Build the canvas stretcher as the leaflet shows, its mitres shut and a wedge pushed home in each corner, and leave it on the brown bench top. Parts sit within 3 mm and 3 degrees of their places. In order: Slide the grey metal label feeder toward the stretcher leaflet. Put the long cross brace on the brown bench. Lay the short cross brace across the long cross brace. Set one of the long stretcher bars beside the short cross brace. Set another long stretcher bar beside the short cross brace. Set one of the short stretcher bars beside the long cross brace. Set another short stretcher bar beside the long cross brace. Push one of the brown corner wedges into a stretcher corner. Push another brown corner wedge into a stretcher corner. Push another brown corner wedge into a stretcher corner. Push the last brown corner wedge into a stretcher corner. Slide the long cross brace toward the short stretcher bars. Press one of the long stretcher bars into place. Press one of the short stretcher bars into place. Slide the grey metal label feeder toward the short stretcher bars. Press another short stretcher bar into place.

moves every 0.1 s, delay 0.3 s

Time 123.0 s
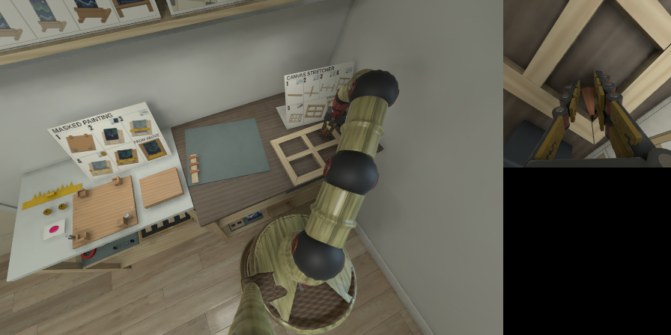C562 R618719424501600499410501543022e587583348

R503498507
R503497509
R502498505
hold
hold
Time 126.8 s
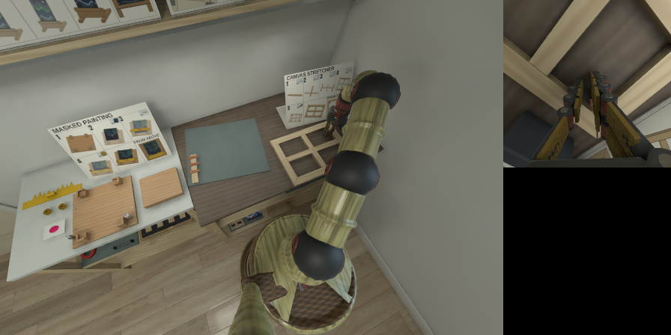C562 R622720426501600501407500538013e589585348

R478463493500493500500
R460476486500487500517
R444489481500482500500
R439495479500480500500
R436498478499479500500
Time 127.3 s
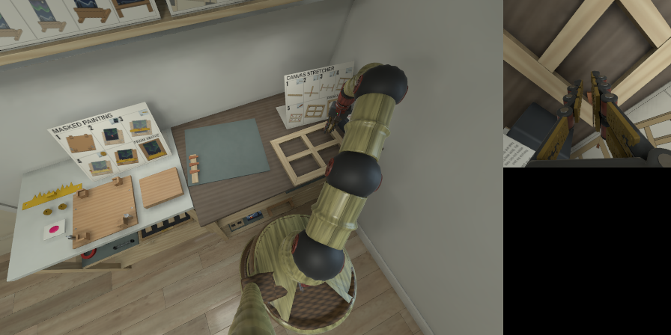C562 R618709424501600501406500535013e586576344

R436498477499478500500
R436497478499478501500
R436497477500479501500
R436497478500479501500
R436497478499479501500
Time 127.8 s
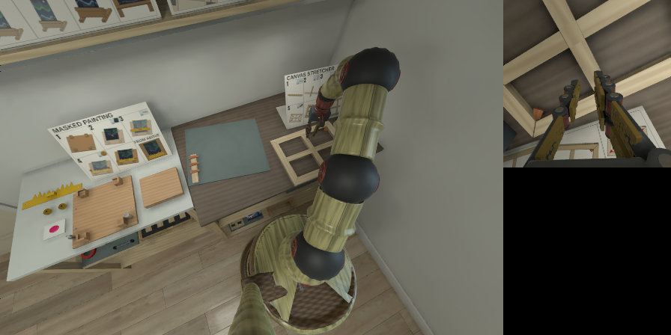C562 R589707414501600501400501501026e571564339

R436498478499479501500
R436498478499479501500
R436498478500479501500
R436497478500479501500
R437498478500479501500
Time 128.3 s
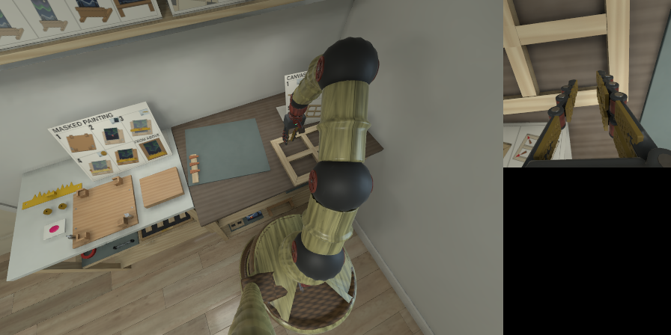C562 R557706404501600501406501465030e554557334

R437497479499478501500
R437498479499478501500
R437498479499479501500
R437498479499479501500
R437498479500479501500
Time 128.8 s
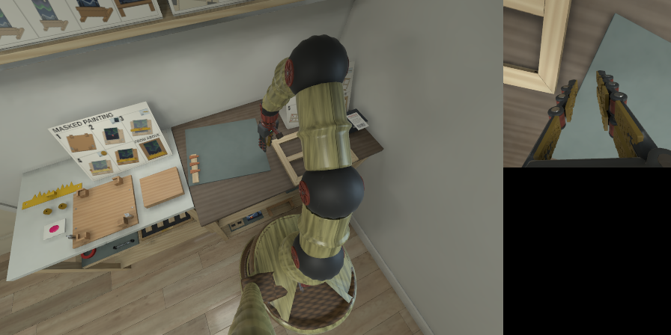C562 R525706393501600501425501433030e538554328

R437497479500479502500
R437497479499479502500
R437497480499479501500
R437498480499479501500
R436498480500479501500
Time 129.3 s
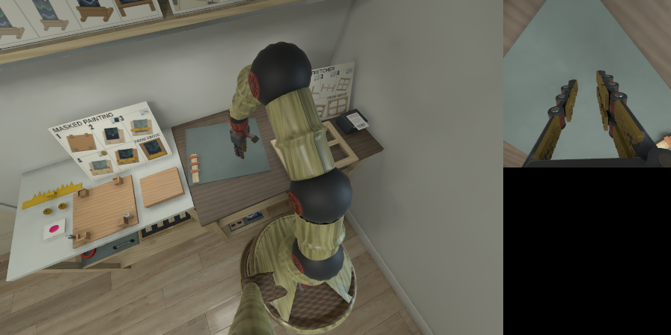C562 R494706382501600501455501411030e521554322

R437498479500478501500
R437498479500478501500
R437498479499479501500
R437497480499479502500
R439499480499480501500
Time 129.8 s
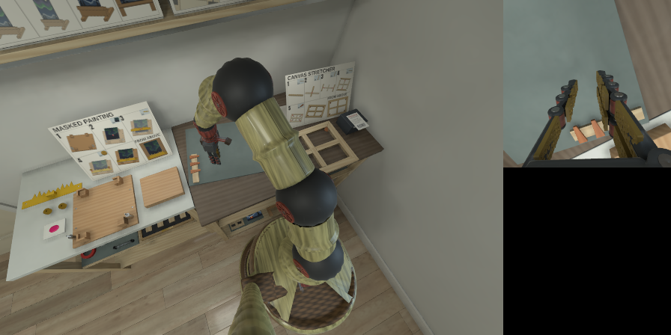C562 R462705372501600501490501401030e505557316

R451506483500483501500
R465513488500488501500
R483511494
R495504499500498502500
hold
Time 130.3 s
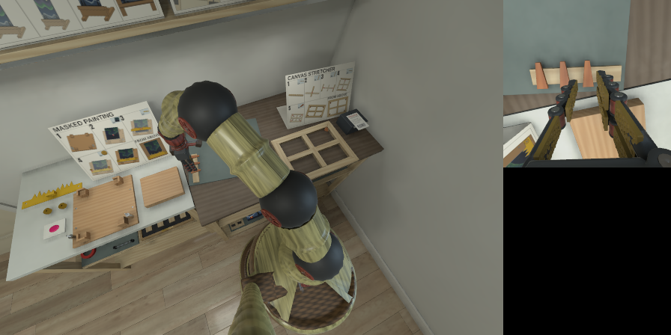C562 R432706362501600500525500403030e489564311

hold
hold
hold
hold
R502498500
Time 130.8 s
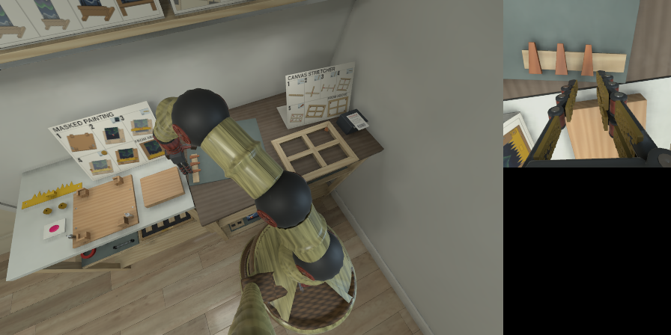C562 R427709361500600500530500405030e486567311

hold
hold
hold
R501505499500498500500
R502511499500497500500
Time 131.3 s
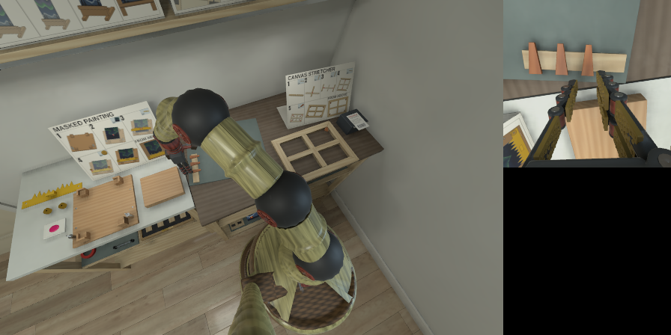C562 R427709361500600500530500405030e487567311

R502514498500497500500
R501510499500498501500
R501507499
R502504499
hold
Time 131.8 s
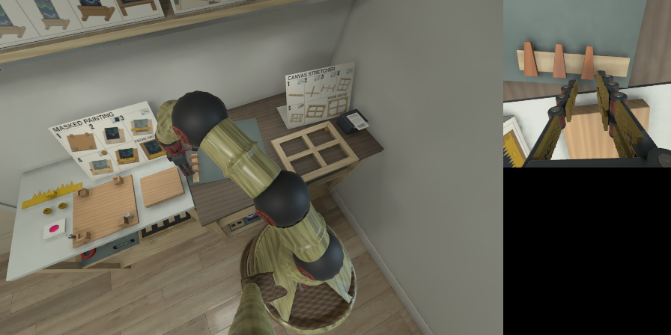C562 R428714361500600500533500406030e486570312

hold
R501498499500500500491
hold
hold
hold
hold
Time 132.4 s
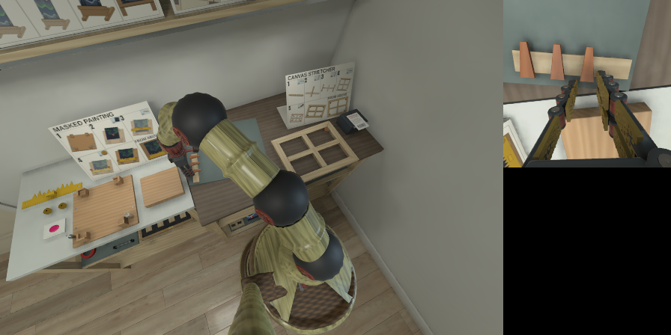C562 R428716361500600500534500406030e485571313

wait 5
R501497499
hold
hold
R502498499
hold
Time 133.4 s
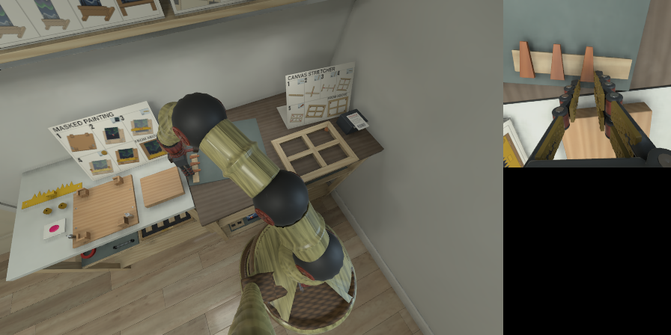C562 R428716361500600500534500406022e485571313

hold
R509486500500503500500
R520476501500508500500
R540477502501516500500
R557489502500523500500
R565498502500527500500
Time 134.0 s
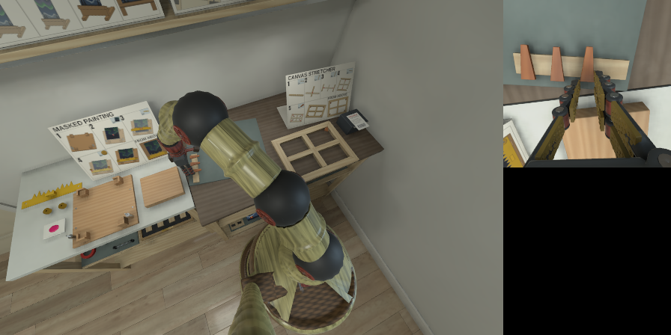C562 R430713361500600500531500405022e486570313

R565498504500528500500
R565499503500528499500
R565498502500528499500
R565498502500527499500
R565498502500527499500
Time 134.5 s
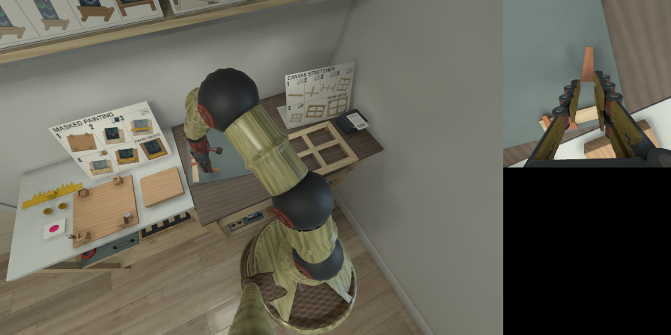C562 R457709363498600500491500400022e500558313

R565498503500528499500
R565499502500528499500
R565498503500528499500
R565498503500527499500
R565498503500527499500
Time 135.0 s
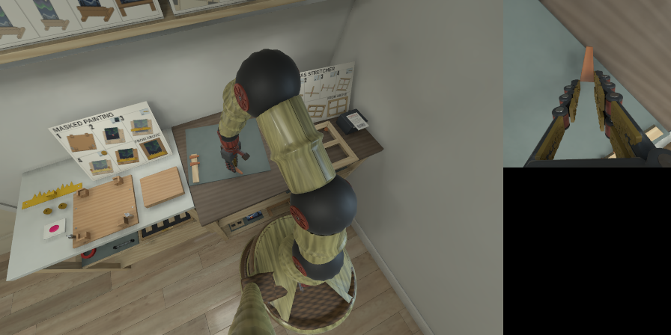C562 R489710364498600500445500416022e517552315

R565499503500528499500
R565498503500528499500
R565499503500527498500
R565499503500527498500
R565499504501528498500
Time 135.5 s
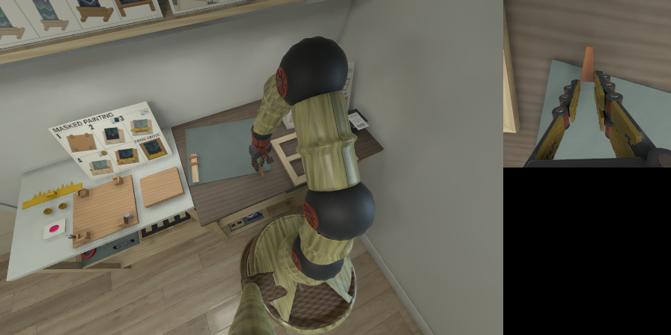C562 R521709366498600501413499451022e534548317

R565498504501528499500
R565498503500528499500
R564498504500527499500
R561500504500526498500
R548508503500520498500
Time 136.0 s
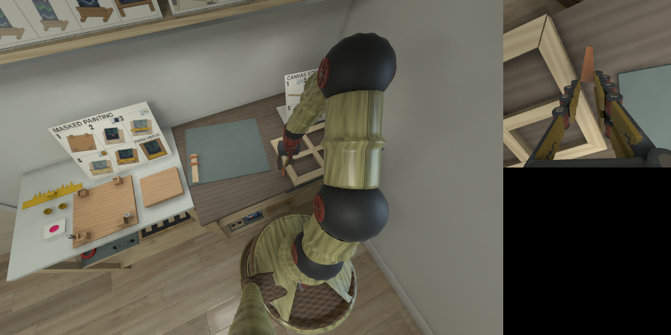C562 R553709368499600502400499497022e551547318

R531515502500513498500
R514513501500506499500
R504504501500502499500
hold
R499498499
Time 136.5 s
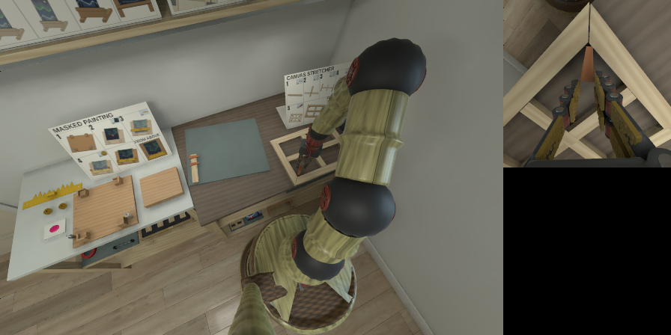C562 R576714370500600502405499531022e565551321

hold
hold
hold
R498499499
R498499499
hold
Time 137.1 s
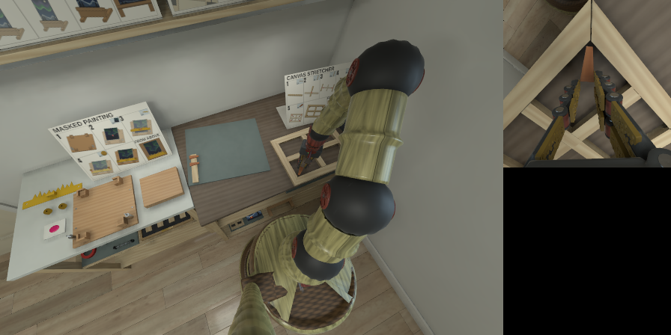C562 R577714370500600501405500532022e566552322

hold
hold
R500501499
R499503499
R499504499501500499500
R500504499
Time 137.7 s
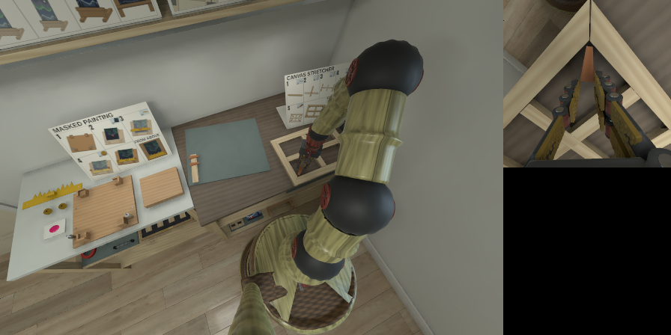C562 R577715370500600502405500532022e566552322

R500504499
R500504499
R500504500
R500504499501499500500
R500502499
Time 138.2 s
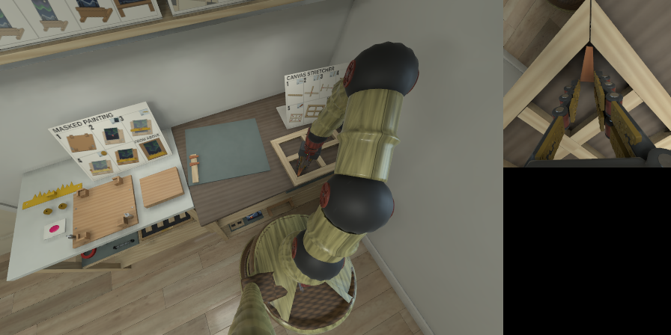C562 R577717370501600502405500532022e566553324

R499501498
R499500499
R499501499
R500500500
R500500499
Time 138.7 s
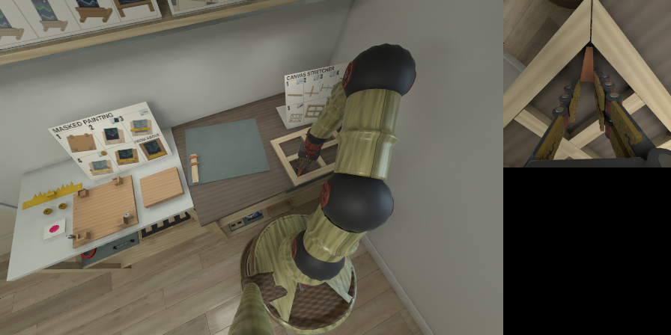C562 R577720370501600503405500531022e566555325

R500500499
hold
R500501499
R500498499
hold
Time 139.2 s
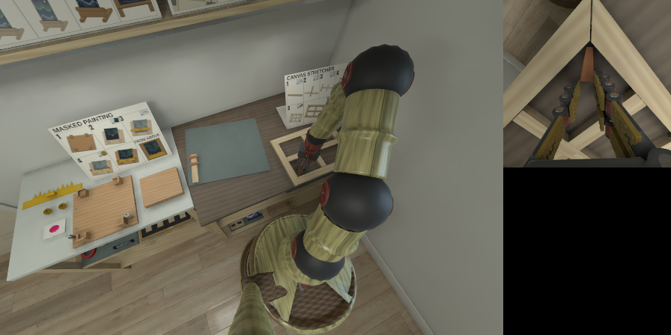C562 R577720370501600503405500531022e567556325

hold
R499499499
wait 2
R500496499
R500493499
R499493497
R498496495
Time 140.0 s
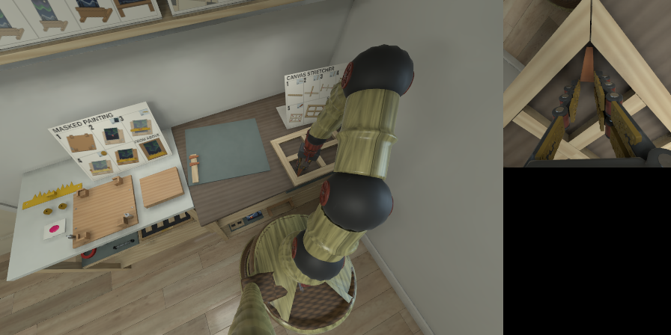C562 R577720370501600503405500531022e567556325

R497498494
R497498493
R496498491
R496499489
R497499491
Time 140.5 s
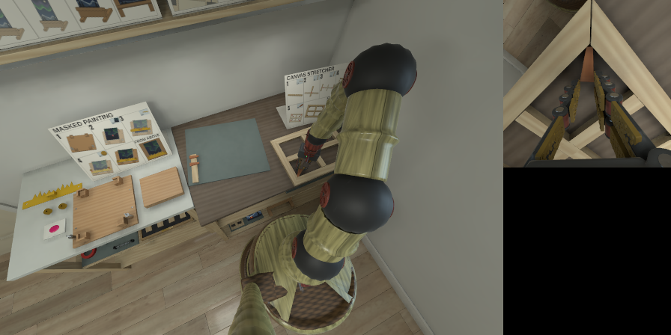C562 R576719369501600503405500531022e566554324

hold
hold
hold
R500499499500500500505
hold
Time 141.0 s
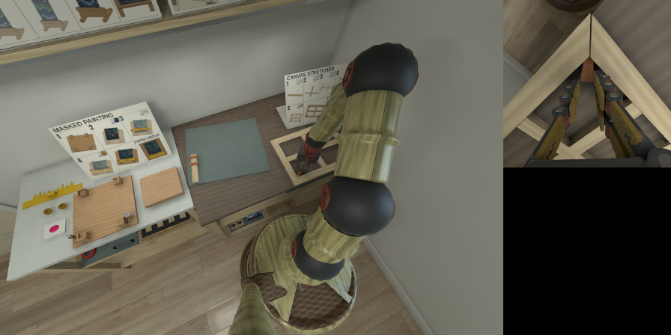C562 R575719365501600503405500531022e566553323

R500498499
hold
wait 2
R501499504
R504500513
R509501514499502500486
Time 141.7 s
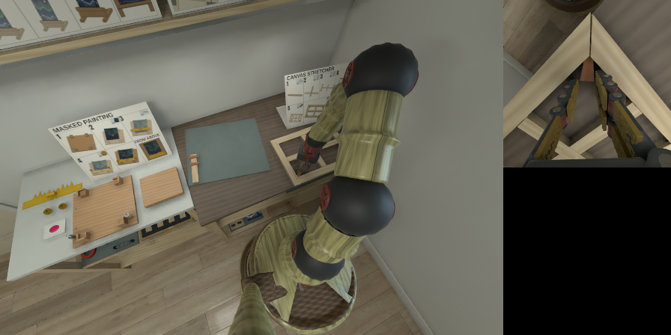C562 R575719365501600503405500531027e566553323

R514503506498506500500
R514503499499507500500
R507501496
R500498494500501500500
R494497489
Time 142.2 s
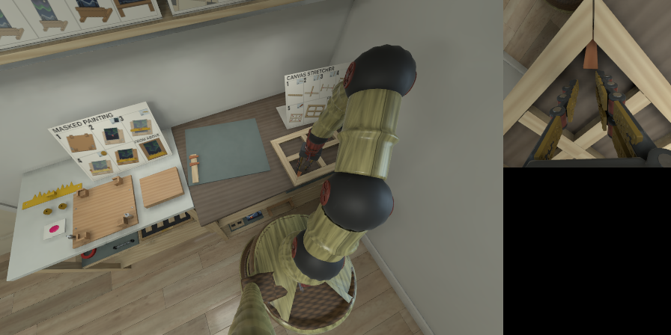C562 R579720369501600501407501536026e568556325

R492496487
R494497490
R497497495
hold
hold
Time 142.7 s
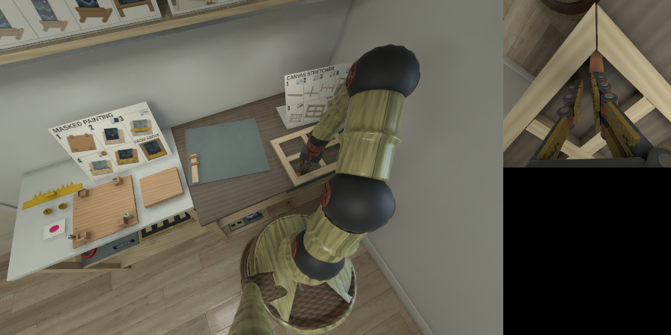C562 R578720366501600501407500538013e568555324

hold
hold
R500498501
R501494502
R500478502
R495463501500498500500
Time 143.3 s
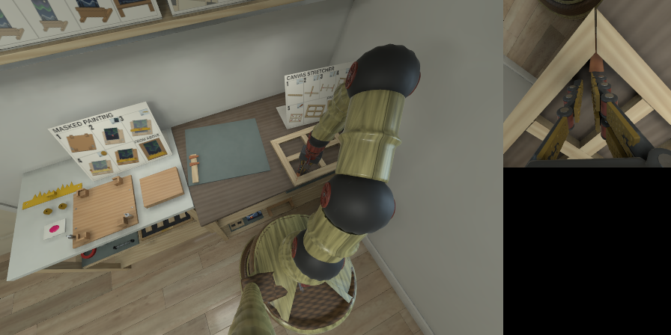C562 R578720365501600501407500538013e568554324

R477464500501490500500
R457478500500482500517
R440491500499475500500
R434496504499472500500
R432498503500470501500
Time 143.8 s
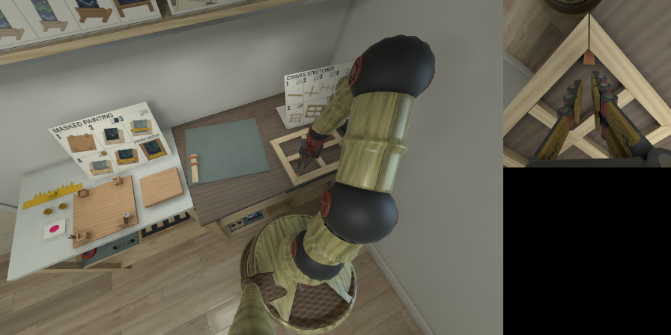C562 R573708366501600502405500530013e564547317

R432498501500470502500
R432498500500470502500
R432498501500471501500
R432499502499471501500
R431499503499471502500
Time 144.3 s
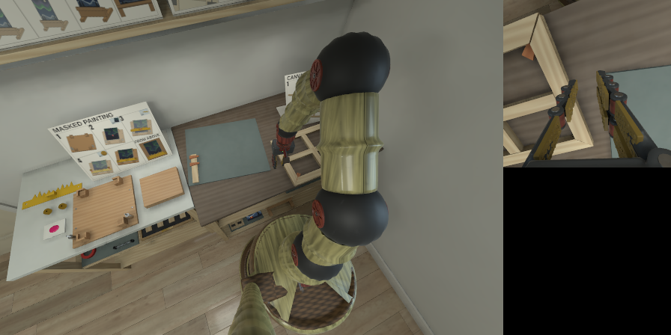C562 R541707368501600501402501482030e547546315

R431498503500470502500
R432498502500470502500
R433498501500470502500
R433498502499471502500
R432498503499471501500
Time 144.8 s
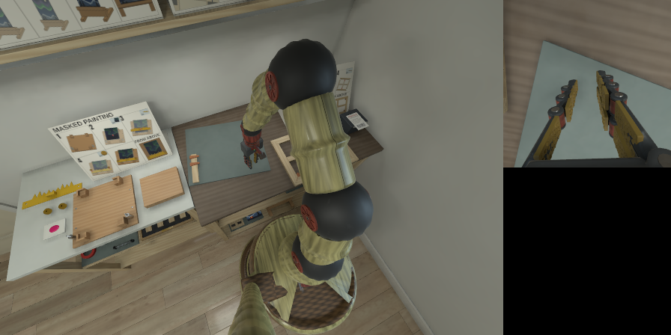C562 R507706369501600501423501437030e530548315

R432498503500470501500
R432499502500470502500
R432498502500471502500
R432498502499471501500
R432498502500470501500
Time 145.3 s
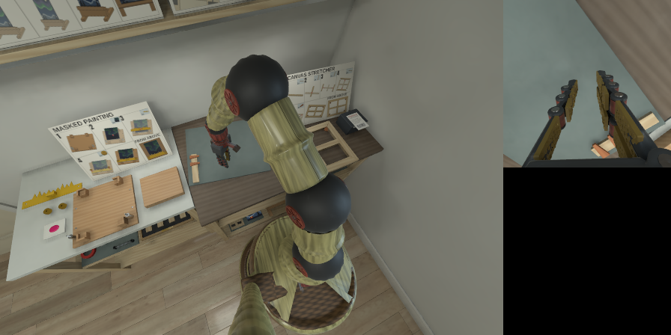C562 R473706370501600500463501407030e513554315

R432498502500470502500
R435499502500472502500
R446505501500477501500
R460512501500482501500
R479511500500490501500
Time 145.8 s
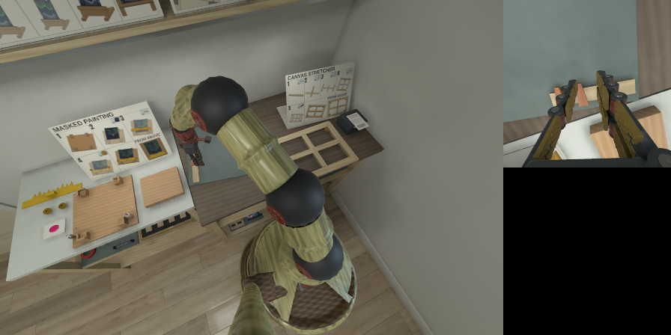C562 R439705371501600500513500401030e496564315

R493503500
hold
hold
R501499499500500501500
hold
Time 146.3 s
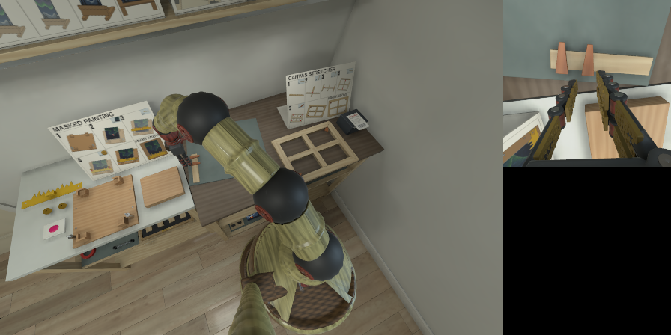C562 R425709372501600500534499406030e486573316

R501499500
hold
hold
hold
R503497499
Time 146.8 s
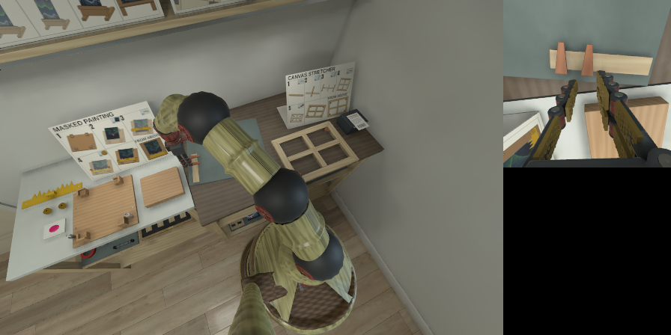C562 R425709372500600500534500406030e486573316

R503497499
hold
hold
R501503499
R501509499
R501513499
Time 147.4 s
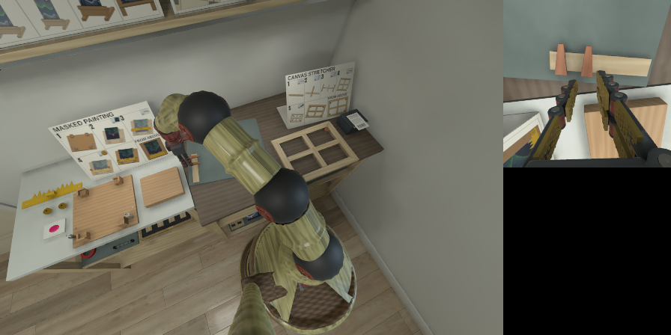C562 R426709372500600500534500406030e486573316

R500512499
R500508499
R500504499
hold
hold
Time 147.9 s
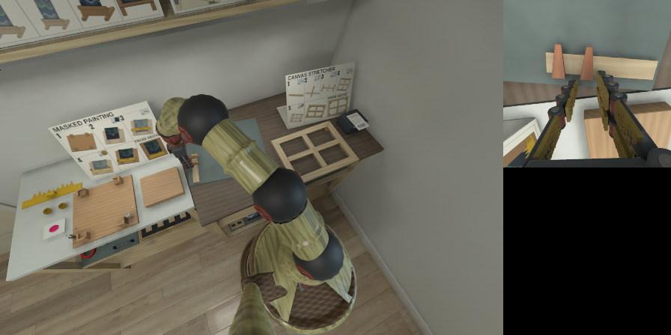C562 R425715372500600500534499406030e485576317

R502498499500500501491
hold
hold
R501498500
hold
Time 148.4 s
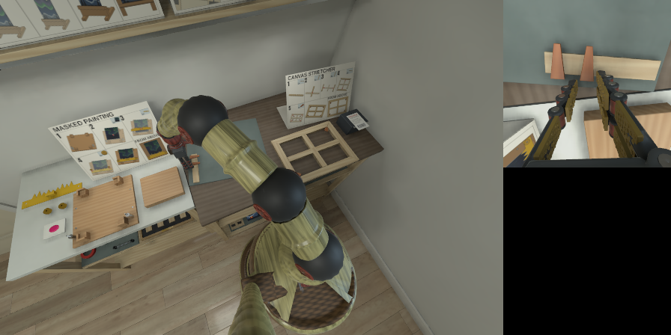C562 R425716372500600500534500406030e485577318

hold
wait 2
R509486500500506500500
R520476503500514500500
R537477507501528500500
R553490509500539500500
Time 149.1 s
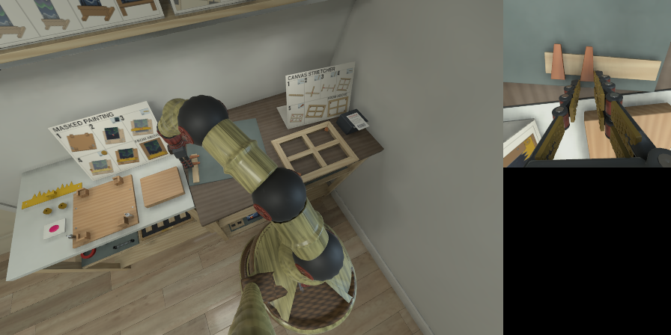C562 R425716372500600500534500406022e485577318

R560498510500546499500
R560498512500547499500
R560499511500547499500
R560498510500547499500
R561498510500547499500
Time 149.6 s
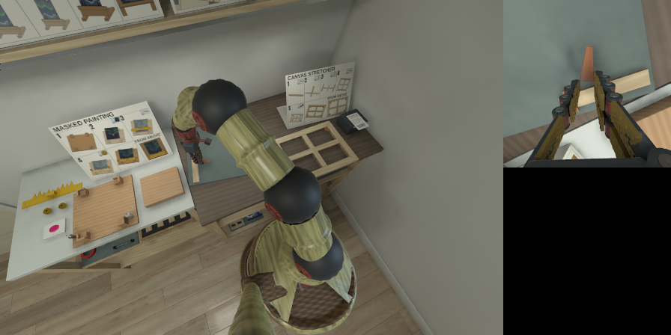C562 R444709376499600500483500401022e496567319

R560497511501546499500
R560498511500546499500
R560498511500547499500
R560498511500547499500
R560498511501547499500
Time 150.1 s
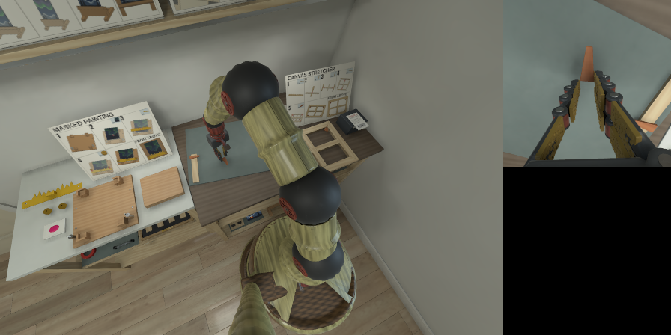C562 R474709382499600501417500445022e511561322

R560498511501547498500
R560498511500547498500
R559498512500546499500
R560498512500546499500
R560499511500547498500
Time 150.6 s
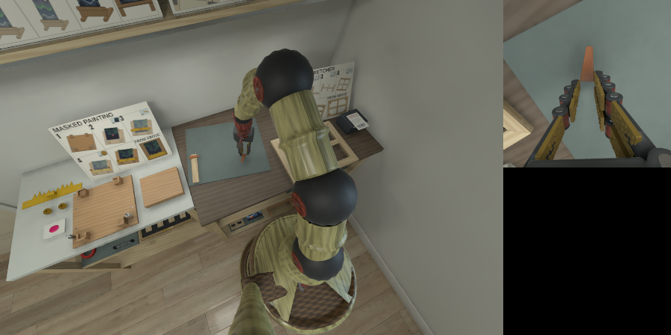C562 R503709387500600501403500523022e526557325

R560499511500547498500
R560499512501547498500
R560498512501546499500
R559498512500546499500
R556500511500545499500
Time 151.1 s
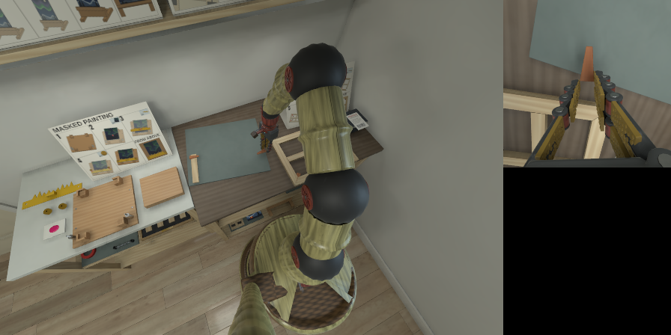C562 R533709393501600500450500587022e541557329

R544508509500535498500
R529514506500522498500
R513512502500510499500
R503504501
hold
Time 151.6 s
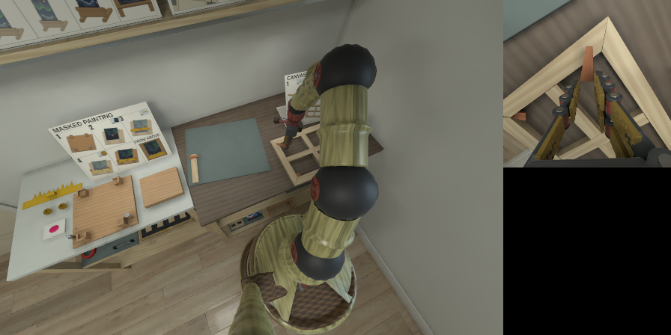C562 R560711399501600499524500597022e556560333

hold
hold
R499499499500500499500
R499499500
R499499501
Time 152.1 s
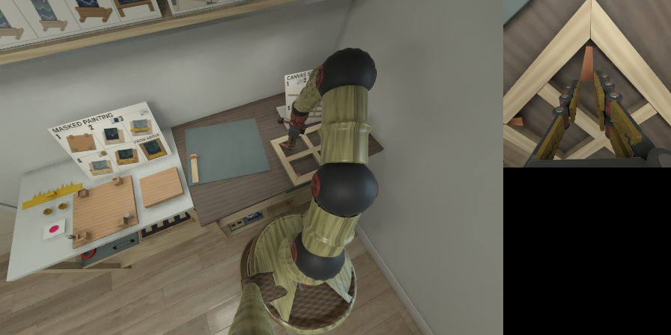C562 R564714400501600499532500595022e558562335

R498499501501499500500
R498501501
R499503500
R500504499
R500504499
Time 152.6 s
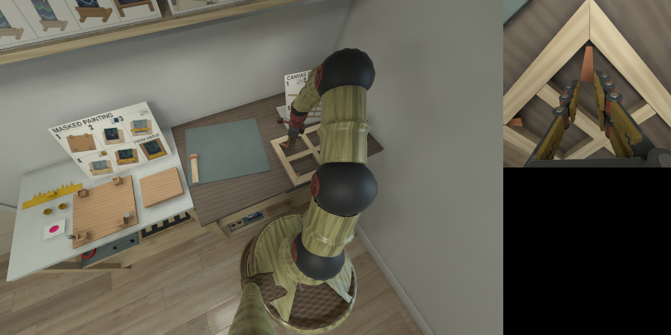C562 R563714401502600499532500595022e557563335

R500504499
R500504499
R500504499
R500504499
R500503499
